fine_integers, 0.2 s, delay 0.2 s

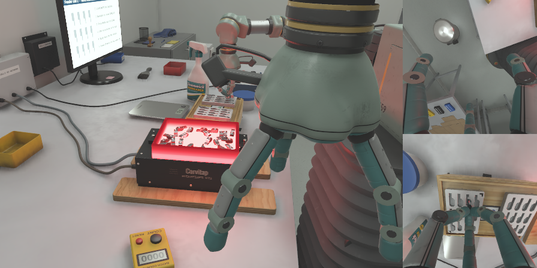R 429 -524 127, -3 1 -100, 56 83 0, 0, tips 0 -9 145, 6 5 146, -6 2 145. L 399 389 326, 0 0 -100, 0 -100 0, 142, tips 0 82 147, 71 -41 147, -71 -41 147. Base. Camera 477 626 517, 4 -89 -45, -100 -5 2
42934,-52384,12663,-9178,-29729,-74,0,0,-886,14537,615,527,14565,-620,232,14491,39876,38889,32647,-31413,-12,29,14210,0,8200,14657,7109,-4105,14653,-7110,-4103,14653,0,0,0

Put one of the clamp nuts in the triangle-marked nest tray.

42883,-52537,11452,-9180,-29724,-79,0,0,-166,14147,-427,-237,13819,366,-231,13847,39865,38883,32652,-31414,-11,32,14210,0,8202,14656,7109,-4105,14653,-7110,-4104,14653,6,5,-2
